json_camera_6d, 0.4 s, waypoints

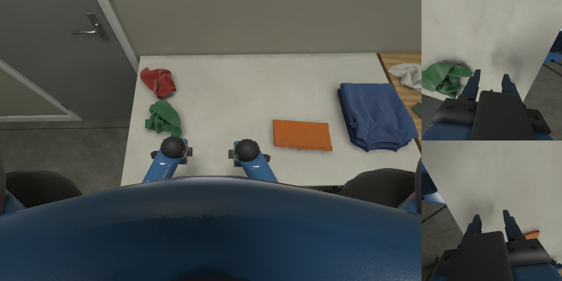R 115 68 803, 1 16 99, 1 -99 16, 50. L -116 58 807, 1 15 99, -1 99 -15, 50. Base. Head 0 69. Camera 1700, 0 -36 -93
{"right": {"position": [0.115, 0.068, 0.803], "rotation": [-1.000, -0.009, 0.011, 0.011, -0.987, 0.159], "gripper": 0.050}, "left": {"position": [-0.116, 0.058, 0.807], "rotation": [1.000, 0.014, -0.008, -0.015, 0.988, -0.153], "gripper": 0.050}, "base": [0.000, 0.000, 0.000], "head": [-0.002, 1.201]}

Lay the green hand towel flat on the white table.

{"right": {"position": [0.116, 0.068, 0.803], "rotation": [-1.000, -0.010, 0.009, 0.011, -0.989, 0.147], "gripper": 0.050}, "left": {"position": [-0.114, 0.057, 0.807], "rotation": [1.000, 0.015, -0.005, -0.015, 0.990, -0.141], "gripper": 0.050}, "base": [-0.004, 0.031, 0.003], "head": [-0.002, 1.201]}
